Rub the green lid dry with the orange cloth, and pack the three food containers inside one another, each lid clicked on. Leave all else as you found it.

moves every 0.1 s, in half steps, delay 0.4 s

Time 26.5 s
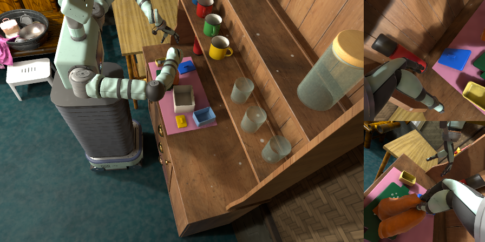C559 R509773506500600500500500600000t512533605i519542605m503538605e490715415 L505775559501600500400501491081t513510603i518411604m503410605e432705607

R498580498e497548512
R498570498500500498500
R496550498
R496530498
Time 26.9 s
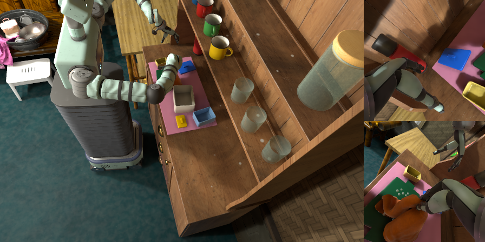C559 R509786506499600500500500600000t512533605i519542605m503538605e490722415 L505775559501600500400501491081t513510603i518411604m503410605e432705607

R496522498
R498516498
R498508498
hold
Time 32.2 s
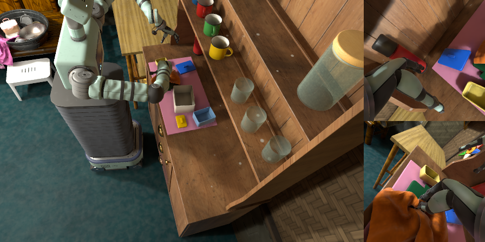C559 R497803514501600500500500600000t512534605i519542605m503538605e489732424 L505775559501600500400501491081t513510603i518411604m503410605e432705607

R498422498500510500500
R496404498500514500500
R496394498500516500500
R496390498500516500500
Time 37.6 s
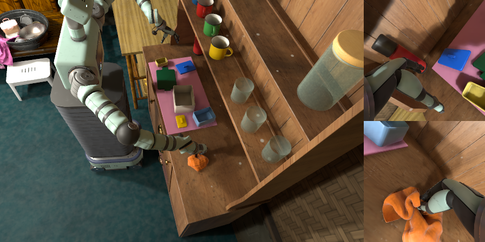C559 R550805383500600500597500526000t513534605i519542606m503538605e466722366 L505775559501600500400501491081t513510603i518411604m503410605e432705607

R494490499t502518491i498491495m501502497
Rt500495498i499510500m500512499
Rt500486500i499514500m500515501
Rt500483500i499516499m500517500
Rt500488501i500511500m500512501
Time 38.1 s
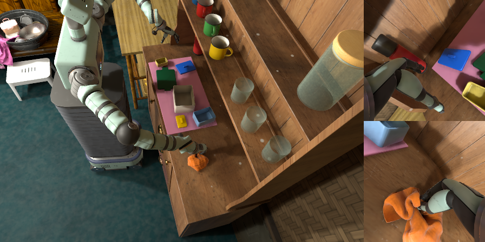C559 R550804383500600500597500526000t513534605i519542606m503538605e466722366 L505775559501600500400501491081t513510603i518411604m503410605e432705607

Rt500495500i500504500m500506500
R498494502t500500501
R498488502i500499500m500499500
R500478500t500501500i500499500
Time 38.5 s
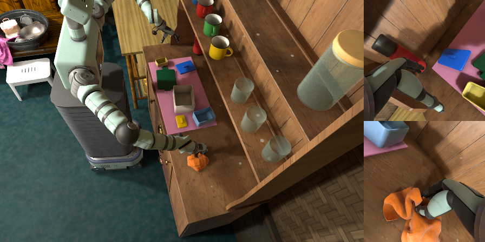C559 R550804383500600500597500526017t513525604i518555605m503553605e466721365 L505775559501600500400501491081t513510603i518411604m503410605e432705607

R500456500
R500430502
R498414502
R496408502
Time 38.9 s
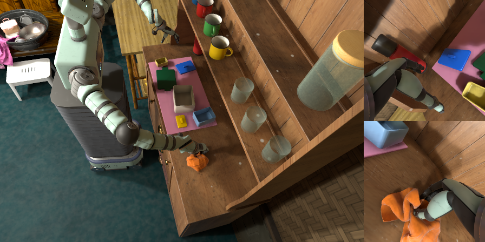C559 R550803383500600500597500526026t513520605i518559605m503559605e466721365 L505775559501600500400501491081t513510603i518411604m503410605e432705607

R496414502e486458495 Le502502500
R498428500
R500456500
R498484500
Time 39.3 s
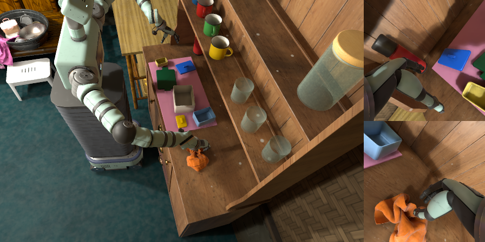C559 R550790383500600499597500526024t513521604i518558605m503558605e463713363 L505775559501600500400500491081t513510603i518411604m503410605e432705607

hold
hold
B500499500
B502493496
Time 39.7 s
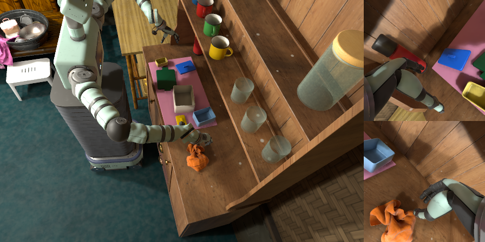C559 R550775383500600500597500526024t513521604i518558605m503558605e460706362 L505775559501600500400501491081t513510603i518411604m503410605e432705607

B505480490
B508467483
B511455477
B513447472
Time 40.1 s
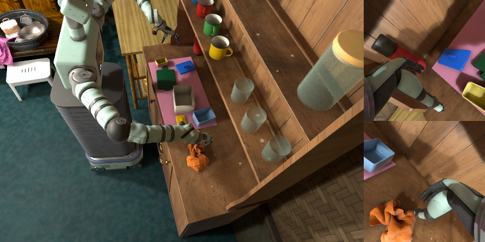C559 R550775383500600500597500526024t513521604i518558605m503558605e460706362 L505775559500600500400500491081t513510603i518411604m503410605e432705607

B513443470
B513443470
B512447473
B510455476
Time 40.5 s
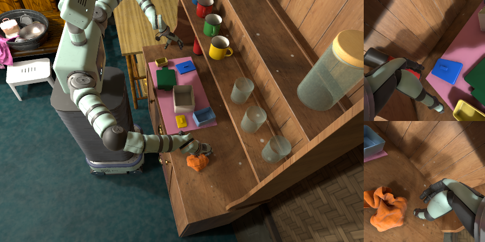C559 R549775364500600499598500521024t513521604i518558605m503558605e459707346 L513775542501600499400501496081t513510603i518411604m503410605e443705592

B508466481
B506479488
B502491496
hold
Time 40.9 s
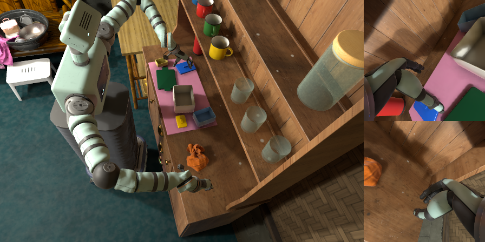C559 R546776324500600500599500512024t513521604i518558605m503558605e454706317 L526774505500600500400500505081t513510603i518411604m503410605e460705563

hold
R496494504
hold
hold
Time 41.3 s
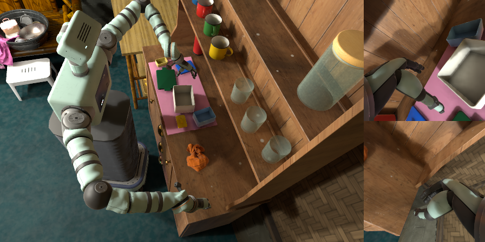C559 R544776309500600500600500509024t513521604i518558605m503558605e451706304 L531775490500600500400500508081t513510603i518411604m503410605e466705551

hold
hold
hold
hold
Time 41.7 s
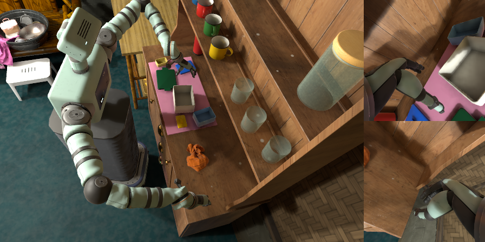C559 R543775311500600499600500509024t513521604i518558605m503558605e452706305 L530775492501600499400501508081t513510603i518411604m503410605e466705551

L495498468500496500500t500497501i500503501m500503500
L494498430500492500500t500492501i500509501m500509500
L494496406500488500500t500488501i500511501m500512500
L493496396500486500500t500488500i500512500m500512500
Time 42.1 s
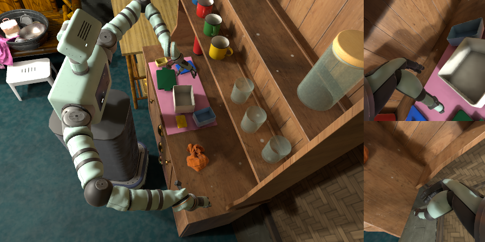C559 R544775310500600500600500509024t513521604i518558605m503558605e452706305 L530775491500600500400500508081t513510603i518411604m503410605e466705551

L493498394500486500500t500489500i500511500m500512500
L491502396500488500500t500489500i500511500m500512500e574508405
L490512401500488500500t500487500i500511500m500512500e566508400
L492526404500486500500t500488500i500511500m500512500e557516395
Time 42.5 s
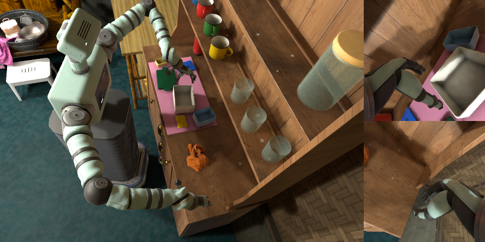C559 R544775310500600500600500509024t513521604i518558605m503558605e452706305 L530775478500600500400500503071t513503605i518420606m503418605e476707544

L493544412500484500500t500490500i500505500m500505500e547534396
L492562424498486500500t500497500i500506500m500505500e534548405
L495568438498488498500t500497500m500503500e522552422
L496562454498490498500t500496499i500505499
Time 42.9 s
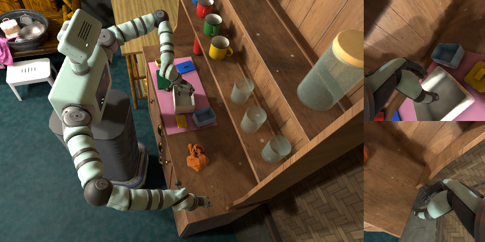C559 R544775310500600500600500509024t513521604i518558605m503558605e451706305 L528777452500600500400500491040t513487605i518435606m504435605e496710518

L496546472500494500500t501485496i500511497m500506498
L495524486500496500500t500497500i500502500m500501500
L496508494t500502501i500497501
hold
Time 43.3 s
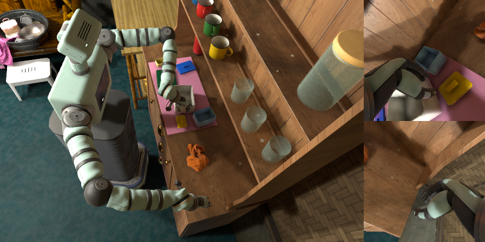C559 R544775309500600500600500509024t513521604i518558605m503558605e452706305 L528789437500600500402500482028t513481605i518441606m504440605e500718503

hold
Lt500502500i500499500
hold
L498498504
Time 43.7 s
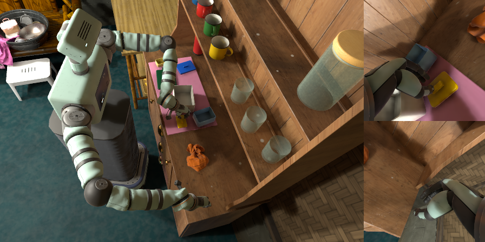C559 R544775310500600500600500509024t513521604i518558605m503558605e452706305 L527796433500600501403500478018t513475604i518445605m504443605e501723497

L499498506
hold
hold
hold
L500514500498500500500
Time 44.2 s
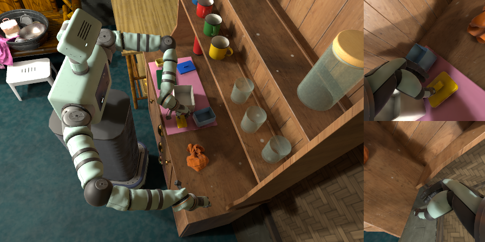C559 R544775310500600500600500509024t513521604i518558605m503558605e452706305 L527796433500600500402500478024t513479604i518442605m504443605e501723497

L500530498
L498526498
L498516500
L498510502
L498508502
